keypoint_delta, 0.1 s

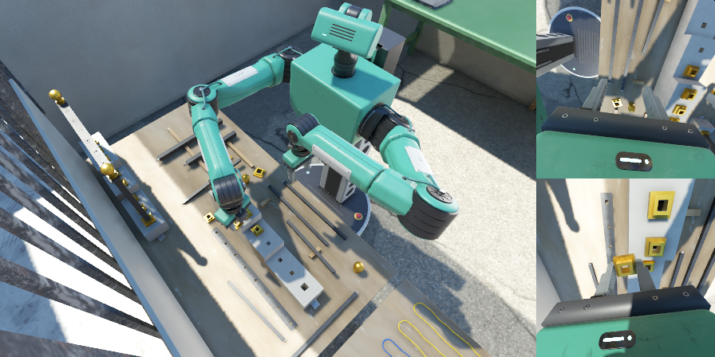R -134 935 441, 0 100 1, 64 0 77, 33. L 74 860 586, -1 100 0, -76 0 -65, 60. Base. Camera 1121, -3 84 55, 100 3 0

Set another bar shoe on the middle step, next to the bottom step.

R554508480504500509497501487 L500500500500500500500500500 B500500500
